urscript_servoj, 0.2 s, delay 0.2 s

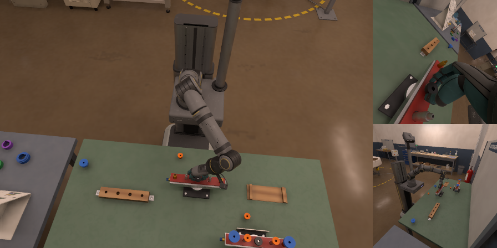R joints 4 47 43 73 122 -96 -46, 527 81 118, 1 1 -100, -4 -100 -1, 23, tips 10 21 104, 18 56 105, 3 57 105. Torso joints 536. Base. Camera 900 58 1109, -54 -5 -84, -11 99 1
servoj([0.0761, 0.8201, 0.7444, 1.2720, 2.1249, -1.6832, -0.8040])
rq_move(183)
set_thumb([0.010, 0.021, 0.104])
set_index([0.018, 0.056, 0.105])
set_middle([0.003, 0.057, 0.105])
set_torso([0.536])
set_base([0.000, 0.000, 0.0000])

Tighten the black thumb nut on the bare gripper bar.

servoj([0.0431, 0.8565, 0.7208, 1.1993, 2.1479, -1.7481, -0.7513])
rq_move(171)
set_thumb([0.011, 0.018, 0.104])
set_index([0.018, 0.059, 0.105])
set_middle([0.003, 0.058, 0.105])
set_base([0.000, 0.000, -0.0005])
